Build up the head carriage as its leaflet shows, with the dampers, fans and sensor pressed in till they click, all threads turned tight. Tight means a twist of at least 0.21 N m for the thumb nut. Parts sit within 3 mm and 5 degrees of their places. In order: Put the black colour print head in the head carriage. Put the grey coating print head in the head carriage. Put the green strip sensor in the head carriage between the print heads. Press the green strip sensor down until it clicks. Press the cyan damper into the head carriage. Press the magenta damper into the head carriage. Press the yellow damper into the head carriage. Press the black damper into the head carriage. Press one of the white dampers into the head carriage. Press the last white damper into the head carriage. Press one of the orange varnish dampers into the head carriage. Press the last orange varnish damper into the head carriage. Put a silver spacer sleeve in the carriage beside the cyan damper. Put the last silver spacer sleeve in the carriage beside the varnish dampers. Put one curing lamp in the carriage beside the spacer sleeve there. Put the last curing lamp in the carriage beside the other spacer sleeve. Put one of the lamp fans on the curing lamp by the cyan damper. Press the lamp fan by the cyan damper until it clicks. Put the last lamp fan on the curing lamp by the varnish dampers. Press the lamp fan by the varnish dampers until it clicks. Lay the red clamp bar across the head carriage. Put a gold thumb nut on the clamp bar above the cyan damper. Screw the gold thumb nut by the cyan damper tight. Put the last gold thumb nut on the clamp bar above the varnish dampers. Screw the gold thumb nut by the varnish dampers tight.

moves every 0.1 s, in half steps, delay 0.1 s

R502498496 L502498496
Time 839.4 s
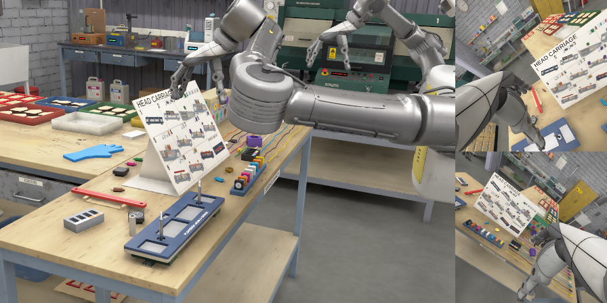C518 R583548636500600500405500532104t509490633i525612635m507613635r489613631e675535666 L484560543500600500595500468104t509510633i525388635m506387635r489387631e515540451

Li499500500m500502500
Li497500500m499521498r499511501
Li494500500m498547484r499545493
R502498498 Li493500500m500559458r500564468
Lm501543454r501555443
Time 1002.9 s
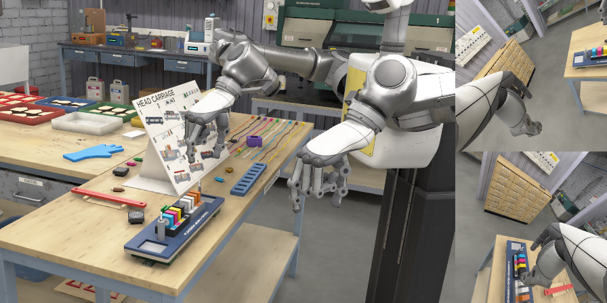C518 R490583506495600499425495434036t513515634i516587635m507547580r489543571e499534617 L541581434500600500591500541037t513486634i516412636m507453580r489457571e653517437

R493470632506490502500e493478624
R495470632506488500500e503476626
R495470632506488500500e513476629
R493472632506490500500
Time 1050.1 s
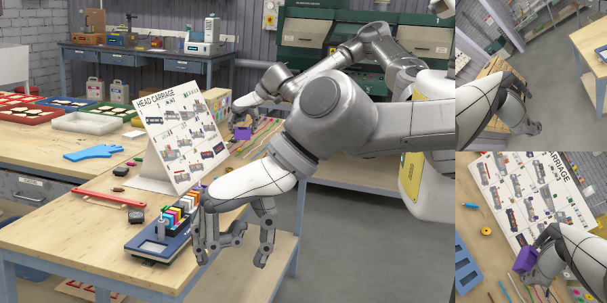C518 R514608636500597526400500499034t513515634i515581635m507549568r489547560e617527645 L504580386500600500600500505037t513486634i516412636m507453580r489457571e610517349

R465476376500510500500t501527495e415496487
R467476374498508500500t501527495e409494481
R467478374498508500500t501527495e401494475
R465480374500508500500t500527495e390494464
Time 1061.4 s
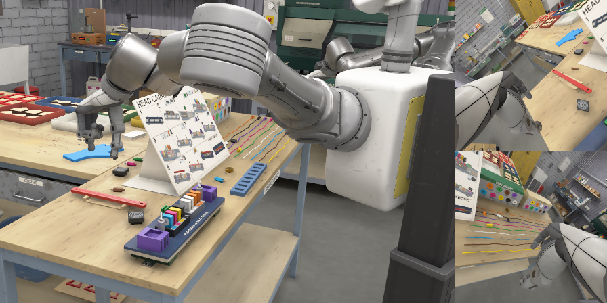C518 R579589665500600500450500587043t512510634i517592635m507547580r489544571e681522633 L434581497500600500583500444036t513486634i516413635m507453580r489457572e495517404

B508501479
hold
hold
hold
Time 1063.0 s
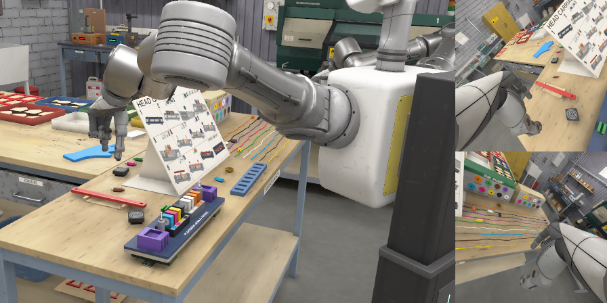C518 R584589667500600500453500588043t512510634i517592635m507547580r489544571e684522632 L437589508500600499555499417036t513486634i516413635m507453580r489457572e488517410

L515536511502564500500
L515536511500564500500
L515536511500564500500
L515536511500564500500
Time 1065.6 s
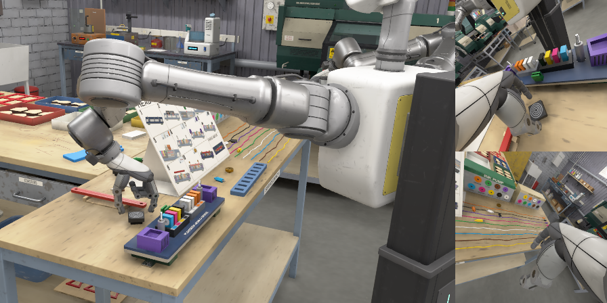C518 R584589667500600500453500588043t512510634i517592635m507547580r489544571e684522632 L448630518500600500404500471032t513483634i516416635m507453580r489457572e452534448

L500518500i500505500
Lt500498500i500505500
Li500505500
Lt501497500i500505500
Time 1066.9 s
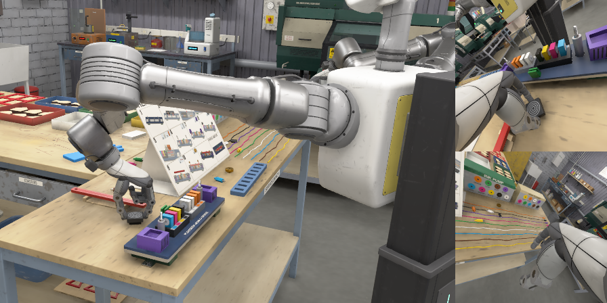C518 R583589667500600500453500588043t512510634i517592635m507547580r489544571e684522632 L447632518500600500404500471021t514477634i517427635m507453576r489457568e452535449

L504474494500502502500t502477494m500500497r500500497
L509460482500506502500t501477495m500500497r500499497
L516448469500510500500t501477494m500500497r500499497
L523436447500522498500t502477494m500500497r500499497
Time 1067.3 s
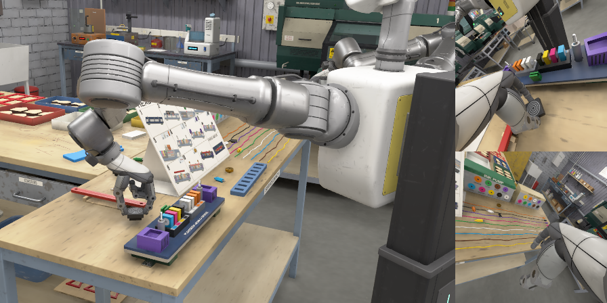C518 R583589667500600500453500588043t512510634i517592635m507547580r489544571e684522632 L448626516499600500403499474021t514477634i517427635m507453572r489456564e455531444

L530428429500532498500t502477494m500500497r500499497
L534424418500540500500t502477494m500499498
L539428410498542500500t502477494m500499498r500499498
L543438402498542500500t502477494m500499499r500498499
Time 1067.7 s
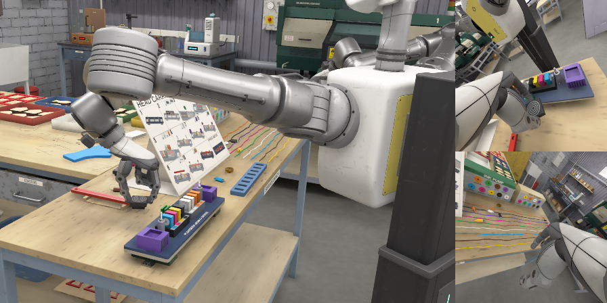C518 R584589667500600500453500588043t512510634i517592635m507547580r489544571e684522632 L454612501499600501400499497021t514477634i517427635m507453569r489455561e464525431

L543452398498542498500t502477494m500499499
L541484400498536498500t502477494
L539516412498530498500t502477494e544496456
L525540441t502477494
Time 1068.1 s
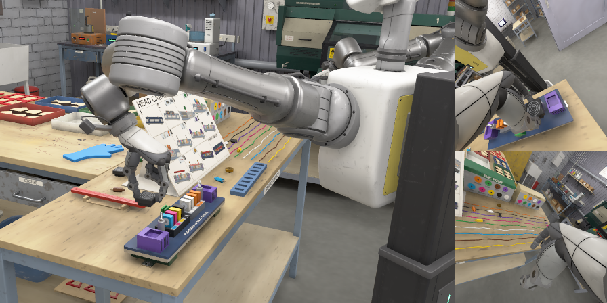C518 R584589667500600500453500588043t512510634i517592635m507547580r489544571e684522632 L463605480499600501403499524022t514477634i517427635m507451568r489453560e476522418

L512548471498506500500t502477494
L505542488t502477494
L502528496t502477494
L504512498t502477494
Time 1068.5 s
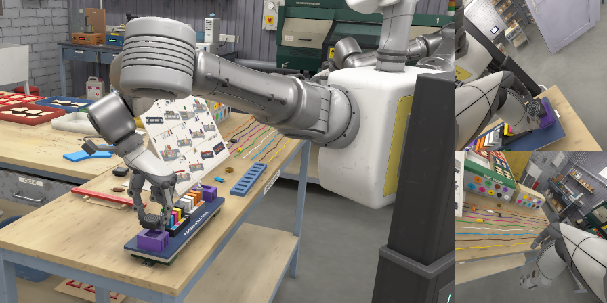C518 R583589667500600500453500588043t512510634i517592635m507547580r489544571e684523632 L465614475500600500404500529022t514477634i517427635m507451568r489453560e475523419

Lt502477494
L502498498t502477494
Lt502477494
Lt502477494
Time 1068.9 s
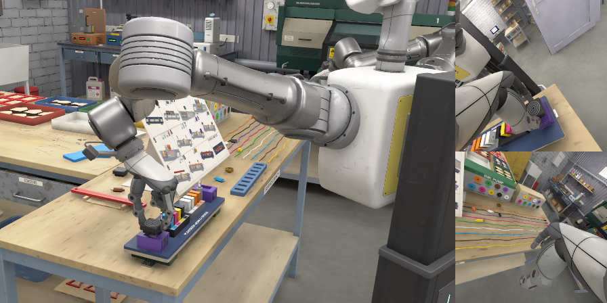C518 R584589667500600500453500588043t512510634i517592635m507547580r489544571e684523632 L465615474500600500404500529022t514477634i517427635m507451568r489453560e475523419

Lt502477494
L502498500t502477494
L502498500t502477494
Lt502477494
Lt502477494
Lt502477494
Lt502477494
L502500500t502477494
L504502500500498500500t502477494
L504504500498496500500t502477494
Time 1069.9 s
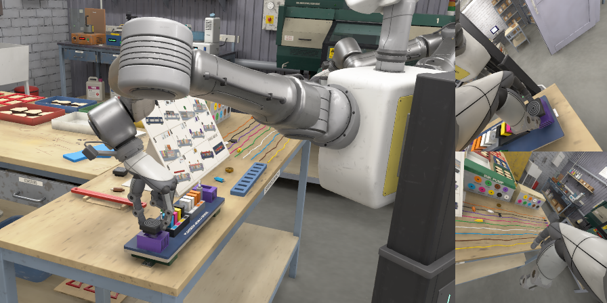C518 R584589667500600500453500588043t512510634i517592635m507547580r489544571e684523632 L465615475500600500404500529022t514477634i517427635m507451568r489453560e475523419

L502506498t502477494
L502508498t502477494
L502508498t502477494
L502508498t502477494
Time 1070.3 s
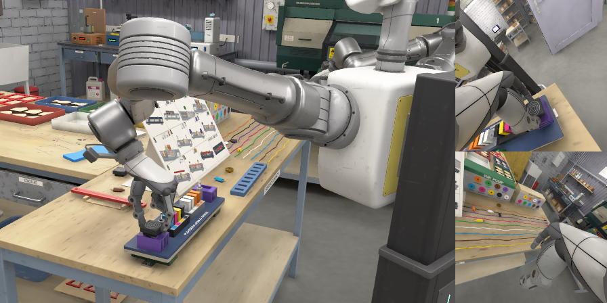C518 R583589667500600500453500588043t512510634i517592635m507547580r489544571e684523632 L466617475500600499404500527022t514477634i517427635m507451568r489453560e474523420

L502508498t503477494
L502506500t503477494
Lt503477494i502521494
L500502498502500500500t503477494
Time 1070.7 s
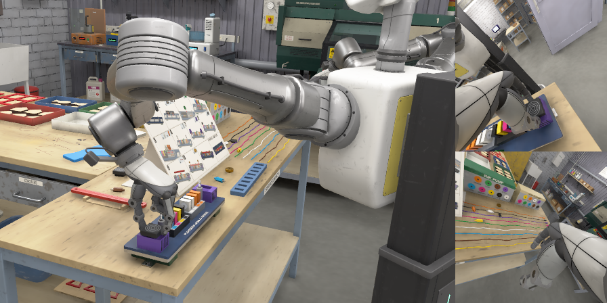C518 R584589667500600500453500588043t512510634i517592635m507547580r489544571e684522632 L466618475500600499404500527022t514477634i517427635m507451568r489453560e474523420

Lt503477494
Lt503477495
L502502500t501488498i501511498
L502500500t500501500i501500500
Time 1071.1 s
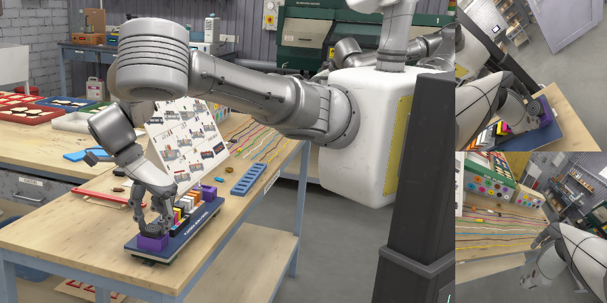C518 R584589667500600500453500588043t512510634i517592635m507547580r489544571e684523632 L466618475500600500404500527022t514477634i516426635m507451568r489453560e474523420

L502498500i500499500
hold
Lt500500499i500499500
Lt500501500
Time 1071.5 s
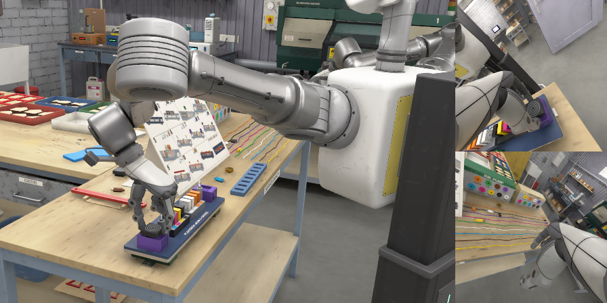C518 R583589667500600500453500588043t512510634i517592635m507547580r489544571e684523632 L466618475500600500404500527025t514479634i516424635m507451568r489453560e474523420

Lt499505500i500495500m500500501
Lt499506500i500492500m500501506r500502505
L500490498t500503500i500493500m500502508
L500480498m500502508r500501506
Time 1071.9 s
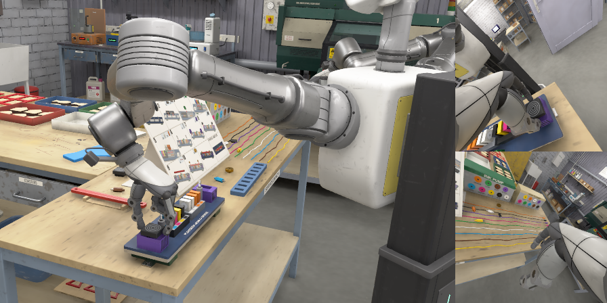C518 R584589667500600500453500588043t512510634i517592635m507547580r489544571e684523632 L466618475500600500404500527032t513483634i516418635m507452571r489454562e474523419

L502476498t500498500m500500506r500501506
L504478500m500500504r500501505
L512486497r500502504
L527494489m500500502
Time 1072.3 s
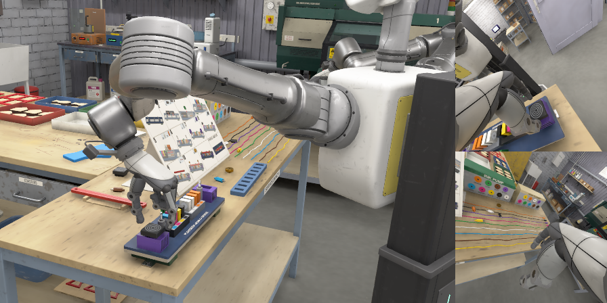C518 R584589667500600500453500588043t512510634i517592635m507547580r489544571e684523632 L466613475500600500404500527031t513482634i517416635m507453579r489456570e476522418

L537498486
L539500484r500500501
L527504489
L512508495
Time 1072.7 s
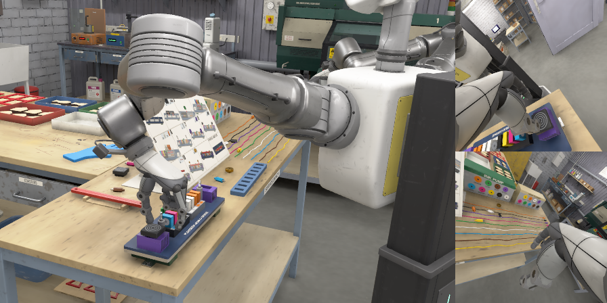C518 R584589667500600500453500588043t512510634i517592635m507547580r489544571e684523632 L473613472500600500404500527031t513482634i517416635m507453580r489457571e480521415

L504512498
L504514496
L506516496
L506522494t500500501
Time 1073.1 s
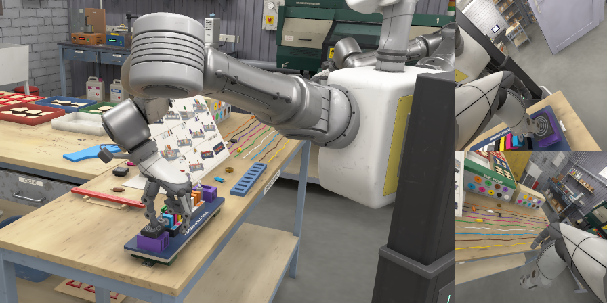C518 R584589667500600500453500588043t512510634i517592635m507547580r489544571e684522632 L474615472499600500404499527032t513483633i517416635m507453580r489457572e480521415

L506528494
L504534494
L502536494t501496501
Lt501494501
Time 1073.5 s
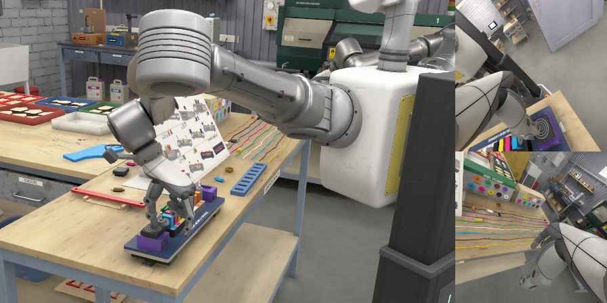C518 R585589668500600500453500588043t512510634i517592635m507547580r489544571e683522632 L475616471495600501404495527036t513487633i517416635m507453580r489457572e482520414

Lt501492502
Lt501491502
Lt501494502i500497500
L498520498
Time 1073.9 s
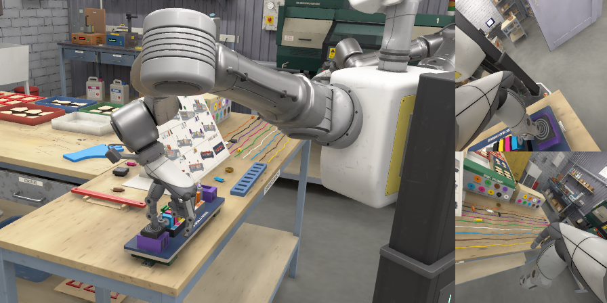C518 R584589668500600500453500588043t512510634i517592635m507547580r489544571e683523632 L475616471493600502404493527035t513486634i517416635m507453580r489457572e482520413

L498500498
L496484500
L496472504t501495500e490508503
L483462519496498494500t500501499
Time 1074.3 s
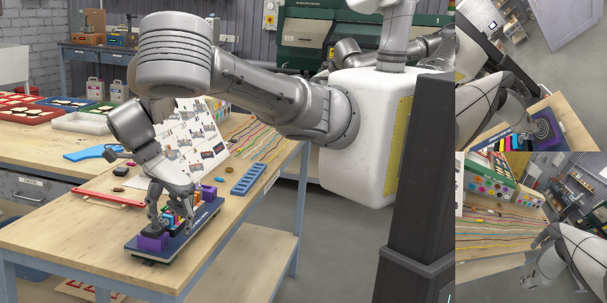C518 R583589667500600500453500588043t512510634i517592635m507547580r489544571e684523632 L474614471498600500404498527032t513482635i517413635m507453580r489457572e482521413

L464460540498496498500t500504499
L441470563496484498500
L422482580494470500500
L413494592492460500500
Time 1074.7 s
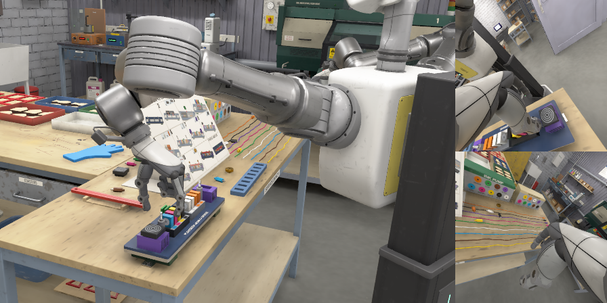C518 R584588667500600500453500588043t512510634i517592635m507547580r489544571e684522632 L465607481500600498402500520035t513485634i517413635m507453580r489457572e472523422

L415498596492454502500
L419502598492450502500
L423506598492450502500
L426510604492450500500e447518587
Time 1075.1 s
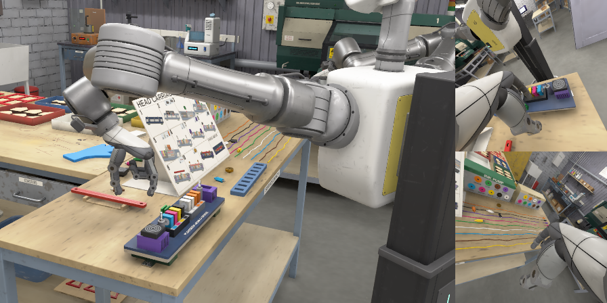C518 R583589667500600500453500588043t512510634i517592635m507547580r489544571e684522632 L447607501502600491401501486036t513485634i517413635m507453580r489457572e458527439

L430512606492450500500e451518594
L436514611492450500500e457520594
L442516613492450500500e463526592
L450518616492450498500e469526594
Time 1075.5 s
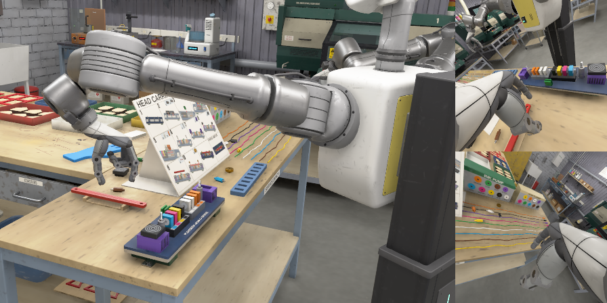C518 R583589667500600500453500588043t512510634i517592635m507547580r489544571e684522632 L433609524509599486412501452036t513485634i517413635m507453580r489457572e449532459

L458520616494450498500e475524593
L464522618494448496500e481526591
L470522621496448496500e485528589
L476524621496450496500
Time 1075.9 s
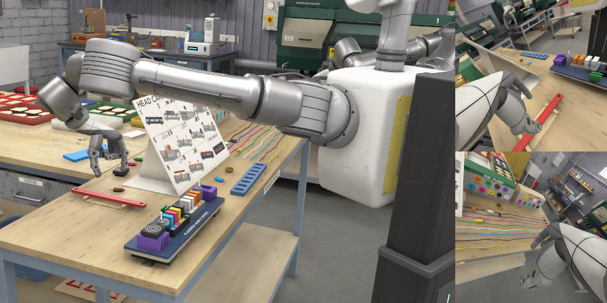C518 R583589667500600500453500588043t512510634i517592635m507547580r489544571e684522632 L424614550519597484435500424036t513485634i517413635m507453580r489457572e445537478

L480524621496450496500e494540580
L486528619498450494500
L488530620498450494500e502550574
L492532614500460496500
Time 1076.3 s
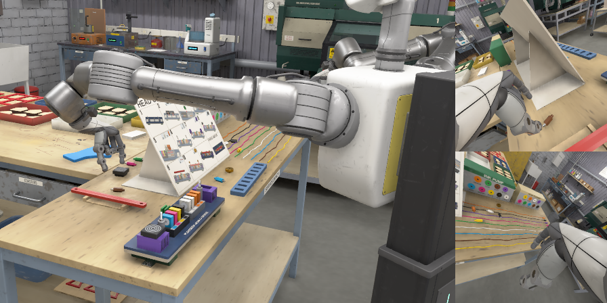C518 R584589667500600500453500588043t512510634i517592635m507547580r489544571e684522632 L421619576529595489465500406036t513485634i517413635m507453580r489457572e444545495

L494532604500472498500
L498530578502484500500
L499530548
L499522518
